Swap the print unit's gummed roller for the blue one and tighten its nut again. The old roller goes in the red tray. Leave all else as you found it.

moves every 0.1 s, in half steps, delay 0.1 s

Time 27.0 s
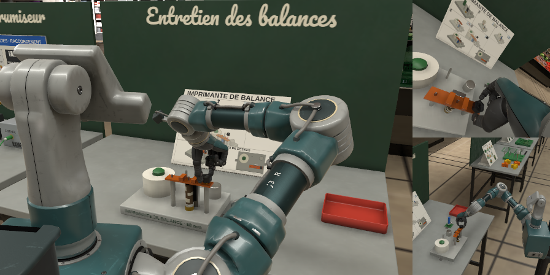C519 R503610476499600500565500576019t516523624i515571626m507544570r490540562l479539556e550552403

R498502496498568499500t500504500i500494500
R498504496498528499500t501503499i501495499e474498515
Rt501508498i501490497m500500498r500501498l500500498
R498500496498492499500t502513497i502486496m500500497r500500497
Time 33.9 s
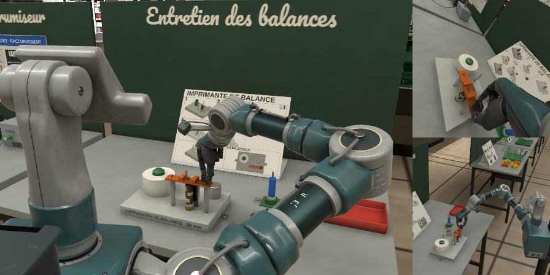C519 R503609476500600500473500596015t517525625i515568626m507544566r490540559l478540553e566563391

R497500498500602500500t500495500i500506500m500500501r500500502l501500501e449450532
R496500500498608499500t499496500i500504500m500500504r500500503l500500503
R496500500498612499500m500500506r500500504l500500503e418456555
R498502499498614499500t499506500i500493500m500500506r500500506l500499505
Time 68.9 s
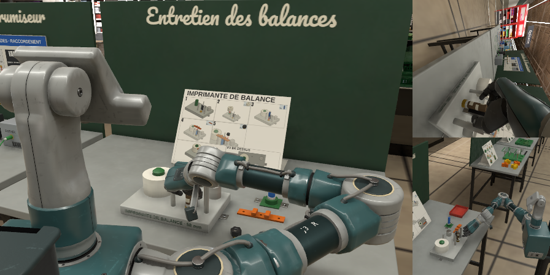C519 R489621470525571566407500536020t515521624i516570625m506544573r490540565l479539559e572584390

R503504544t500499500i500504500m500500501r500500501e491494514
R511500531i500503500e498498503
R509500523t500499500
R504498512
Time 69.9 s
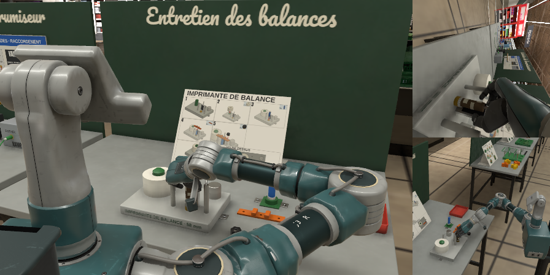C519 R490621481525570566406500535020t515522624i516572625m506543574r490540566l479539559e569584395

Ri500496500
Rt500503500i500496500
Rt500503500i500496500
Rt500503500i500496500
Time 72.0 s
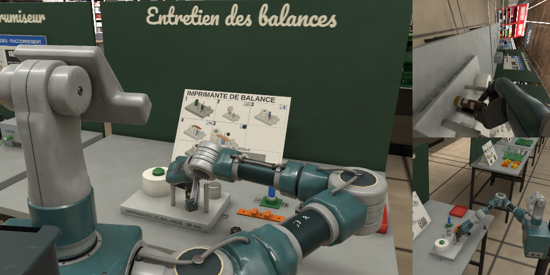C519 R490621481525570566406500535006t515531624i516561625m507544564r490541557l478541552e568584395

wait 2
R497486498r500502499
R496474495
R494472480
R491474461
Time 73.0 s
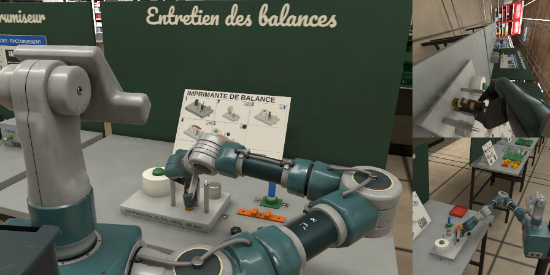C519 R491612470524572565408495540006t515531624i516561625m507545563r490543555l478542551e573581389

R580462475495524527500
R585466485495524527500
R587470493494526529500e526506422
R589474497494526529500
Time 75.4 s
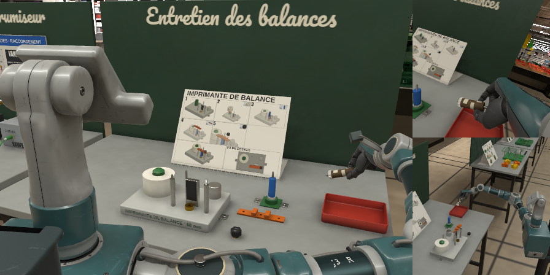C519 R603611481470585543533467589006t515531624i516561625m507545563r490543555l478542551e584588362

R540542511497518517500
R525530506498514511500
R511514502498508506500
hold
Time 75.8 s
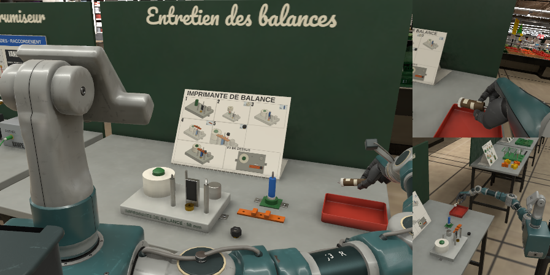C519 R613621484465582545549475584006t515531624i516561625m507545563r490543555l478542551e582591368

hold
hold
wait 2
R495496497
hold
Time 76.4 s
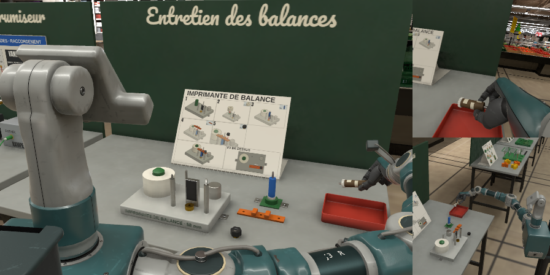C519 R613621485464582545550476583006t515531624i516561625m507545563r490543555l478542551e582591369

hold
hold
R489510495502498501500
R479528492
R476548490
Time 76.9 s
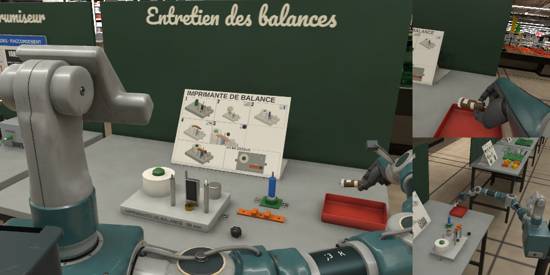C519 R612622484464582545550476583006t515531624i516561625m507545563r490543555l478542551e582591368

R478556491
R485554493
R492546497
R496532500
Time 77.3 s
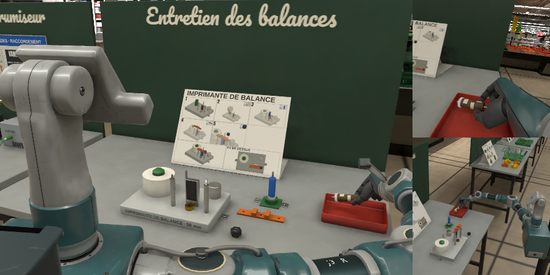C519 R609633483463581545549476584006t515531624i516561625m507545563r490543555l478542551e583595365

R497522498
R497516498
R498514496
R498508499
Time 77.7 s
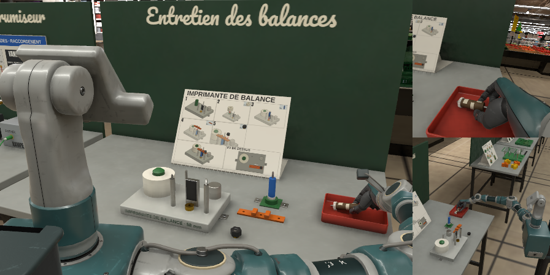C519 R609639483463581545549476584006t515531624i516561625m507545563r490543555l478542551e583597365

Rt502514496i502487496
Rt501505499i501496499
Rt500499500i500501500
Rt500499500i500501500
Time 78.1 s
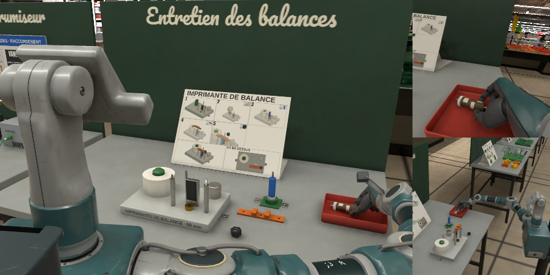C519 R609641483463581545549476584007t516531624i516561625m507545563r490543555l478542551e582597366

Rt500498500i500501500
Rt500498500i500502500
Rt500494500i500506500m500500502r500499501l500499501
Rm500500504r500499502l500500503
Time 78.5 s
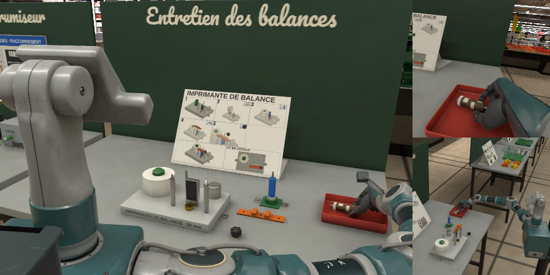C519 R609641483463581545549476584011t515528624i516564625m507545563r490543555l478542551e582597366

Ri500504500m500500506r500498506l500499504
Rt499497500m499500506r500499504l501498506
Rt499497501i499501500m499500505r500499506
Rt499497501m500500502r500499505l500500502
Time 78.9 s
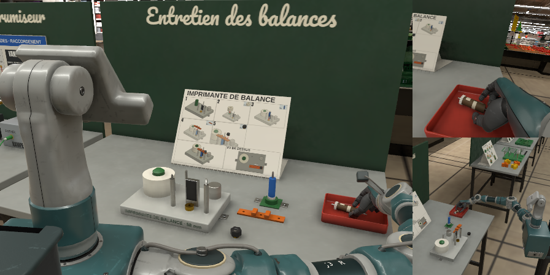C519 R609641483463581545549476584018t516524624i516569625m507545569r490541561l478541555e582597366

Rt499497501m500500502r500499503l500500502
Rm500500502r500500502
Rt498496500
R495496497t498494500i500502500l501499501e501494506
R495476497t498491500i500504500m500499501
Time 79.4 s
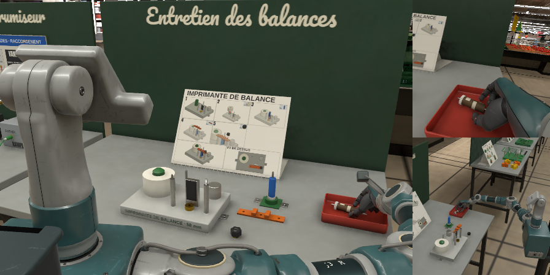C519 R609640483463581545549476584018t516524624i515570625m506544573r490540566l478540559e582597366

R495450497t498491500
R490430496502496494500t500498500m500499501
R482424495503488488500t501503500m500500501
R471436494506482480500
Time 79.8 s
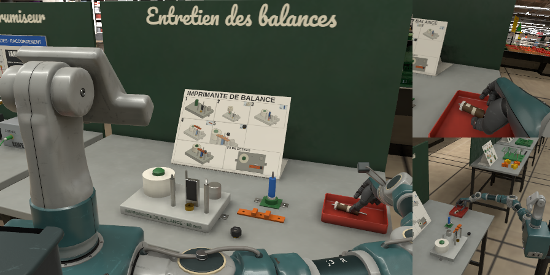C519 R608632483464582545548475584028t514515624i515574625m506543574r490540566l479539560e583594364

R462456493505478473500
R458468492505476470500
R455474493506474471500
R453478492505474473500
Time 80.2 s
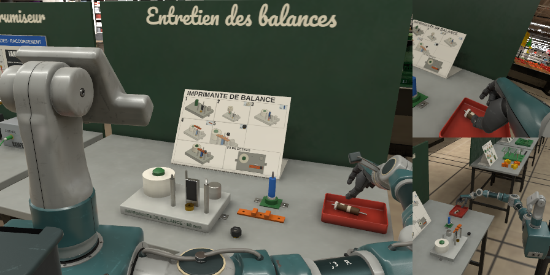C519 R602622482473586543529465589025t515519624i515574625m506543574r490540566l479539560e584592361

R450482492505474473500
R448484493505474470500
R448488493505476470500
R449490494506476471500
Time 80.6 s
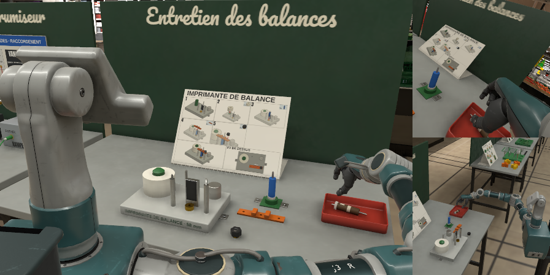C519 R593619480483589542504458591025t515519624i515574625m506543574r490540566l479539560e584591358

R449494494505474473500
R448496496505474473500
R447496497505476473500e502496501
R446498499504476472500e502494504
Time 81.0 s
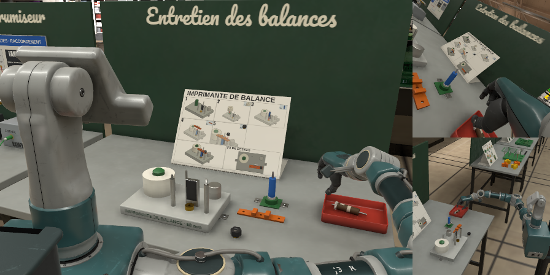C519 R583618480494590544478456587025t515519624i515574625m506543574r490540566l479539560e584591357

R446500499505474470500e500498507
R448504500506474471500e501502510
R450506501505476473500e498502511
R448506503505476473500e500500514
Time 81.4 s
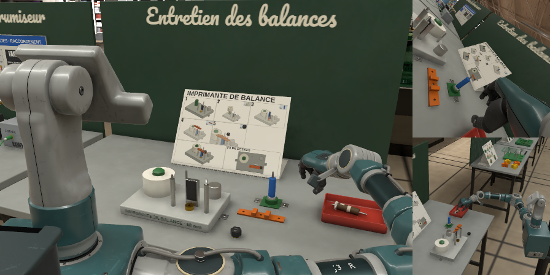C519 R573618480505588547453460579025t515519624i515574625m506543574r490540566l479539560e584591357

R449506506505474470500e497500517
R450506509505474470500e496500521
R452508512505476473500
R452510512505476473500
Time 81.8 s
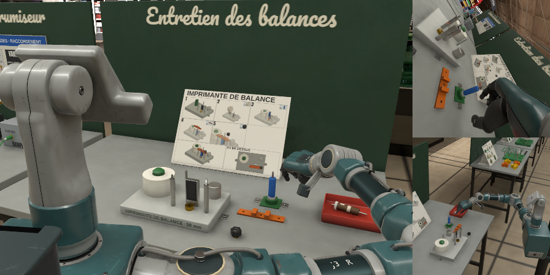C519 R563620482514584552432470567025t515519624i515574625m506543574r490540566l479539560e584591361

R455510514506476471500
R457510520505474470500
R459512524504474472500
R465512525505476473500
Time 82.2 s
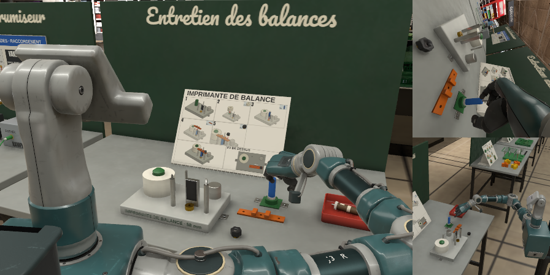C519 R554622486521578559416483552025t515519624i515574625m506543574r490540566l479539560e582591367

R472510525506480475500
R480506520505484482500
R486504515503488488500
R493500507502494494500
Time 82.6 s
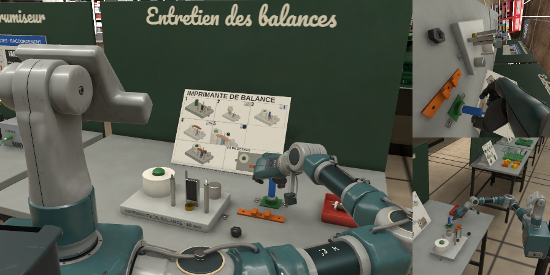C519 R548624491524572565407497537025t515519624i515574625m506543574r490540566l479539560e580592374

hold
R497498498
hold
hold
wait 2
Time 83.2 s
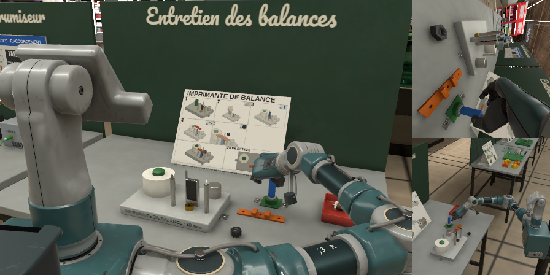C519 R548624493524571566406499535025t515519624i515574625m506543574r490540566l479539560e580592376

R498500499
hold
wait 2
R505504508501500498500t500502500i500497500
R512510519t501509499i501491499m500500498r500500499l500500498
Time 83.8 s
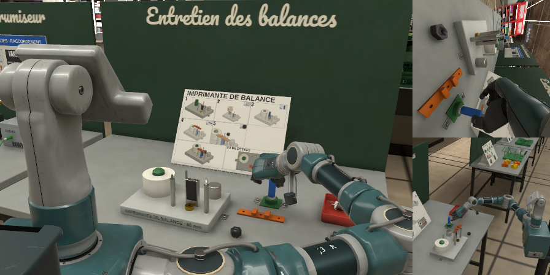C519 R548625493524571566406499535025t515519624i515574625m506543574r490540566l479539560e580592376

R515512526t500503500i500497500m500500499r499500500l500500499e492498524
R513508525501502498500t500499500i500501500m500500501r500500501l500500501e491498522
R509500523m500500501r500500501l500500501
R505500518i500502500
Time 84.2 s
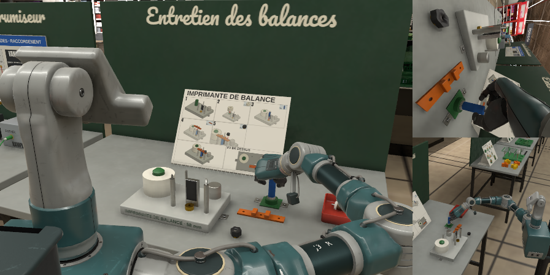C519 R551627498525571566406500535019t515523624i515570625m506543574r490540566l479539559e578592380

R501500510
hold
hold
Rt500503500i500498500
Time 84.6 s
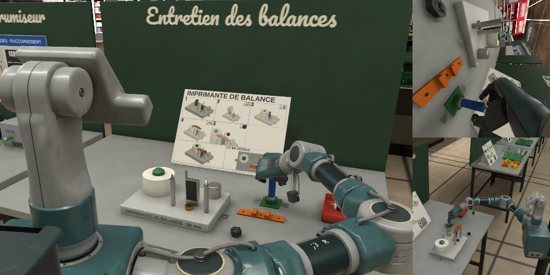C519 R552627501525570566407500536021t515521624i515572625m506543574r490540566l479539560e577593382

Rt500505500i500495500
Rt500505500
Rt500504500i500495500
Rt500504500i500495500
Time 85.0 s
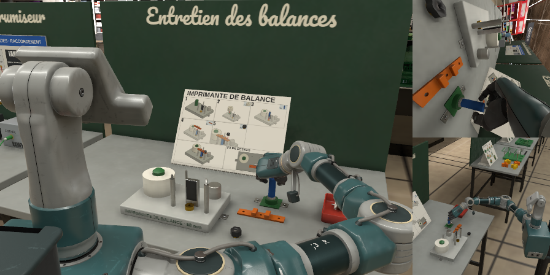C519 R552627501525570566407500536014t515526624i515568625m506543574r490540566l479539560e577593382

Rt500504500i500495500
Rt500504500i500495500
Rt500504500i500495500
Rt500501500i500498500
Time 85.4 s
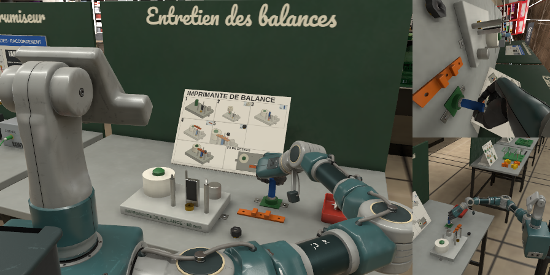C519 R552627501525570566407500536008t515530624i515563626m506543574r490540566l479539560e577593382

Rt500507498i501491497m500500499r500500498l500500499
Rt501515495i502484494m500500497r500500497l501500497
Rt502520493i503481492r500500497
Ri503483493m500500497r500500497l501501497
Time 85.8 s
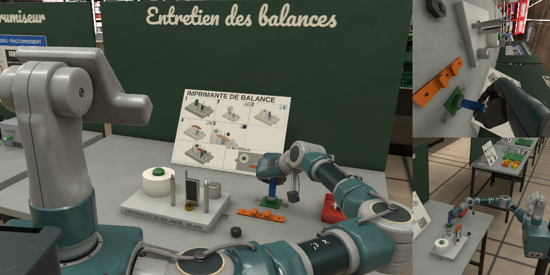C519 R552627501525570566407500536006t515531624i515560625m506543572r490540564l479539558e577593382

Rt502520493i504481493m500500497r500500497
Ri503481493m500500497r500500497l500500498
Rm500500497r500500497l500500498
hold
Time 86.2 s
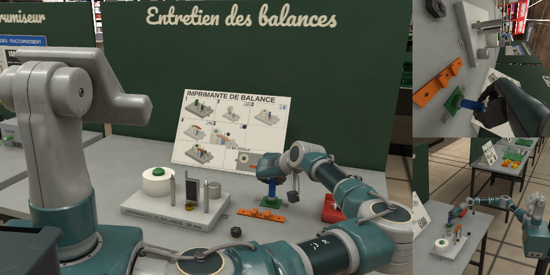C519 R552627501525570566407500536005t516532624i516561625m507544569r490540561l479540555e577593382

R498496499m500500497r500501497l500501498
R498484499
R497472498m500500497l500501498
R492466490r500501499
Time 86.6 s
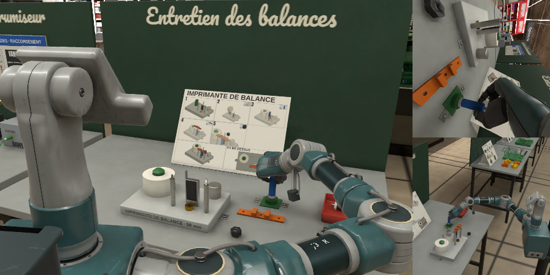C519 R552625501525570566407500536006t516532624i515561625m507544565r490541558l478541552e577592382

R487466480
R475466461m500501499r499501499l500501499
R462470441
R448476425
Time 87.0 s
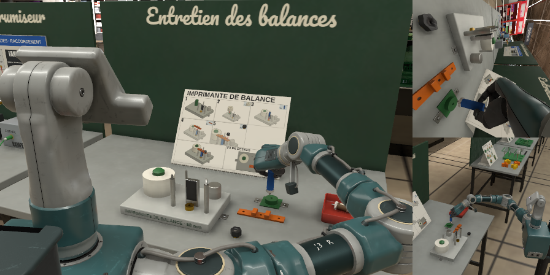C519 R549619495526570566407500536006t516532624i515561625m507544563r490542556l478542551e578590379

R440480419t501519494r500501499
R434490418e514490452
R428496419
R427500421
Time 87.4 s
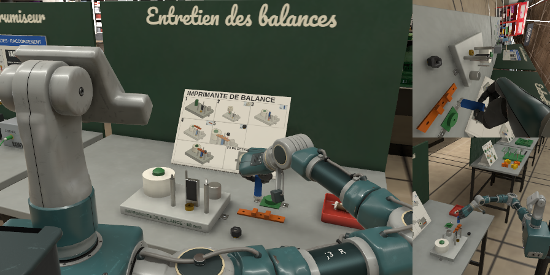C519 R536616478526570567407500536006t515531624i515561625m507545563r490543556l478542551e582588368

R425502424497498501500
R417500436
R409498450
R400498475
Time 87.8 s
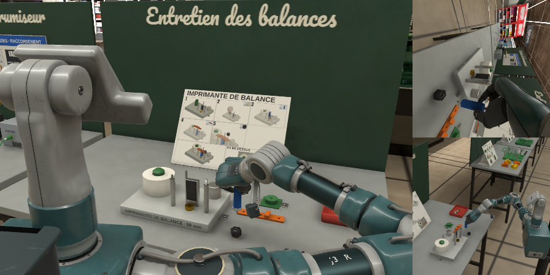C519 R520616463525570566407500535006t515531624i515561625m507545563r490543556l478542551e583588363

R397500499e478490576
R396500519e466484595
R400500531
R418500548
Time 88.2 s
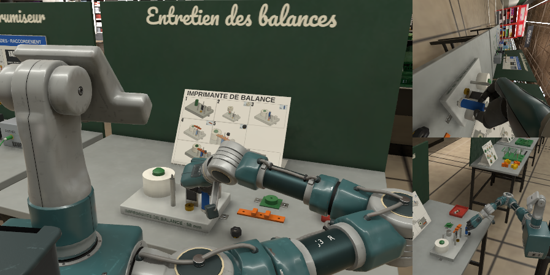C519 R499616465525571566407500535006t515531624i515561625m507545563r490543556l478542551e578586378

R439500559
R470502555
R494502543
R505500522
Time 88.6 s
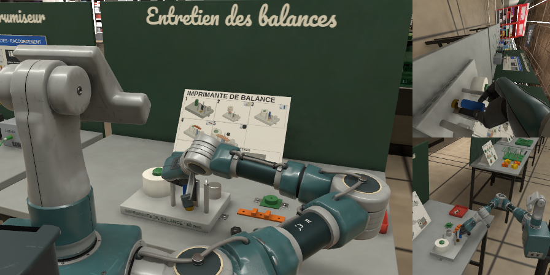C519 R488616476526571566407501536006t515531624i515561625m507545563r490543556l478542551e569585395

R503498507
hold
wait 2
R497500501
R500500504
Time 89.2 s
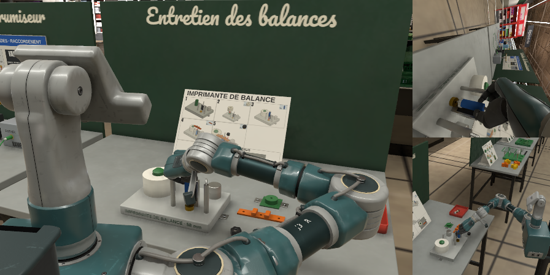C519 R489616478525571566406500535006t515531624i515561625m507545563r490543556l478542551e569586395

R502498508
R501500506
hold
R498504499
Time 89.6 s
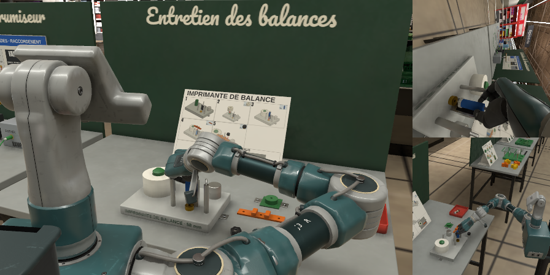C519 R490616480525571566406500535006t515531624i515561625m507545563r490543556l478542551e568586396

R498508499
R498512499
R497512498
R497510498
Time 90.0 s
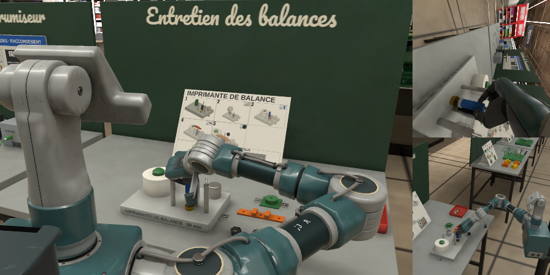C519 R490618480525571566406500535006t515531624i515561625m507545563r490543556l478542551e568587396

R497510498
R497510498
R499510497t503520493
R499510497
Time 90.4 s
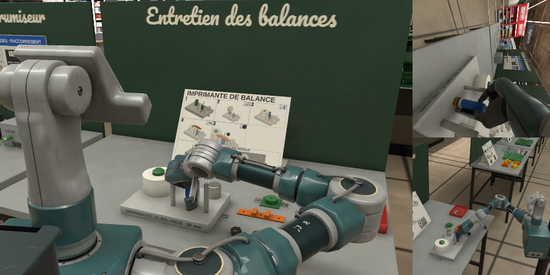C519 R490621480525571566406500535006t515531624i515561625m507545563r490543556l478542551e568588396

R497510498
R498498499
hold
hold
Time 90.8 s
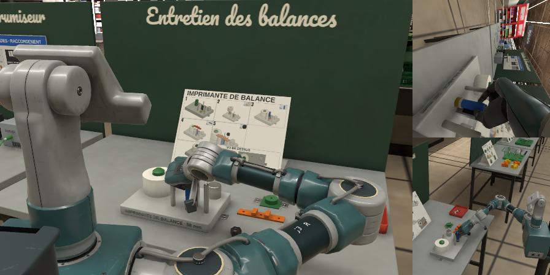C519 R490621480525570566406500535006t515532624i515561625m507545563r490543556l478542551e569588396

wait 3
Rt502516495i503485495
Rt501506498i501494498
Rt500499500i500501500
Rt500499500
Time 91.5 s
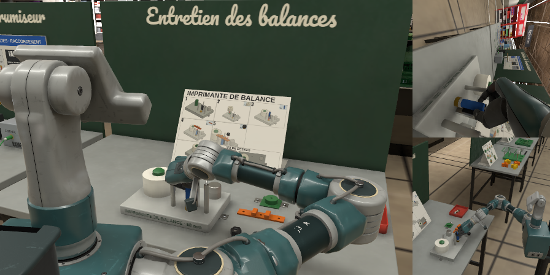C519 R490621480525571566406500535007t515531624i516562625m507545563r490543556l478542551e569588396

Rt500498500i500501500
Rt500498500i500502500
Rt500495500i499505500m500500501r500500501l500500501
Rt500493500i499508500m500500502r500500503l500498504
Rt500495500i500506500m500499507r500497505l500499503
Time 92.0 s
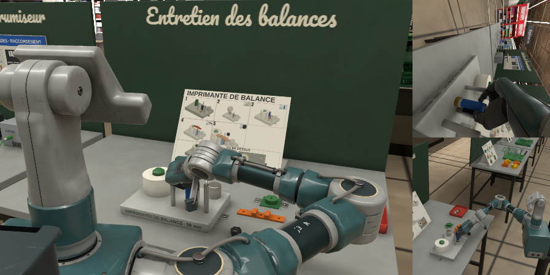C519 R490621480525571566406500535012t515527624i515565625m507545563r490543556l478542551e569588396

Rm500499504r500498506l501499504
R495500497m499500506r500499503l500500503
R490498482t500497500i500503500m499500505r500500502l501499505
R487496461t500498500i500502500m500500505r500500502l501499503
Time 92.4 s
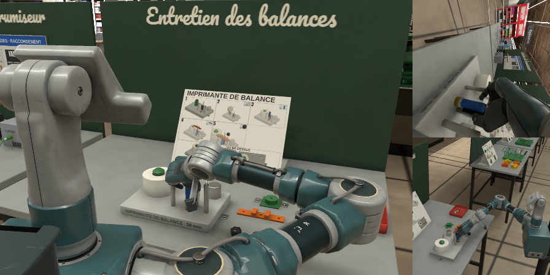C519 R490621480525571566406500535020t515522624i515571626m506544569r490540562l478540556e569588396

R498494440t500493500i500506500m500500502l501499502
R518494426t500489500i500511500m500500501r500500502
R552496436t500490500r500500502l500500501
R584498453
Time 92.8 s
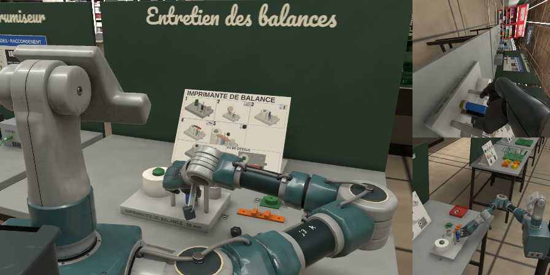C519 R490620469525570566406500535031t515515624i515579626m506544574r490540564l479539559e573589390

R600500466
R601502471
R599508489
R598518510497500501500
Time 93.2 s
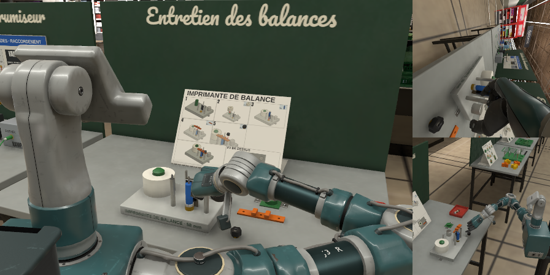C519 R510621460525571566406500535039t515510624i515584626m506543574r490540566l478539560e582590368

R589530535494500501500
R577536553493502503500
R565538565493502503500
R557538567493500503500e494500536
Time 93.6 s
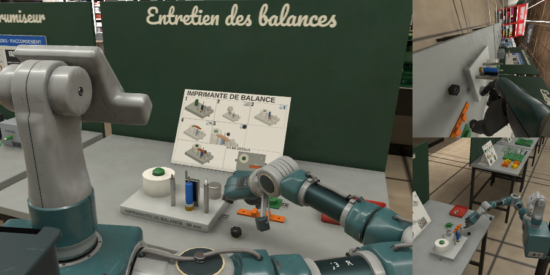C519 R529626467524573564406500535039t515510624i515584626m506543574r490540566l478539560e584591360

R544530554494500501500
R531520536
R515510517498500499500
R504502505
